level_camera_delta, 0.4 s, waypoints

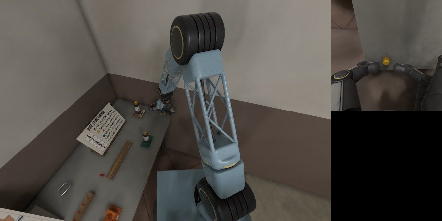R -9 795 651, -2 98 18, -94 -8 32, 31, tips 0 -29 158, 30 125 157, 0 26 161, -30 125 157. Base. Camera 819, 0 76 65, 100 0 0

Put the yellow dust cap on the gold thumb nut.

R499515502500500497489t500504500i500500501m500497500r500500499 B500500500
